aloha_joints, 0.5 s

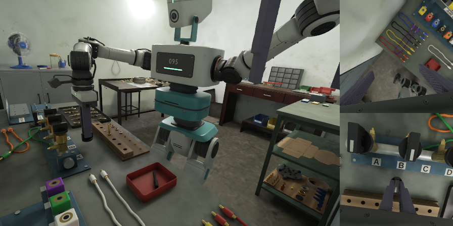R joints 99 27 -103 87 -81 82 -108, 502 -121 893, 0 0 -100, -22 -98 1, 13. L joints 145 49 -131 60 117 -110 40, 464 464 1175, 0 0 -100, 59 -81 0, 128. Torso joints 327. Base. Camera 811 461 1195, -78 -54 -32, -59 81 8
[2.534, 0.849, -2.287, 1.055, 2.040, -1.922, 0.696, 1.00, 1.728, 0.469, -1.792, 1.524, -1.421, 1.436, -1.892, 0.10, 0.327, 0.000, 0.000, 0.000]

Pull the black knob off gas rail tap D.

[2.533, 0.849, -2.287, 1.056, 2.040, -1.920, 0.697, 1.00, 1.677, 0.464, -1.805, 1.518, -1.463, 1.393, -1.887, 0.31, 0.328, 0.000, 0.000, 0.000]
